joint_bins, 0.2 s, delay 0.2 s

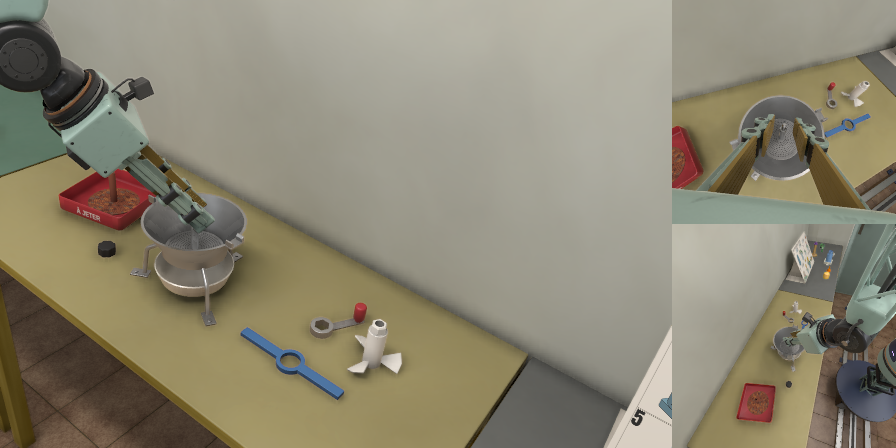R joints -31 44 138 -122 40 3, 651 159 153, 54 -31 -78, -49 -87 1, 38. Torso joints 166. Camera 71 -470 714, 71 44 -55, 59 -80 12

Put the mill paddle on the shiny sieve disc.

135 116 130 134 124 114 80 128
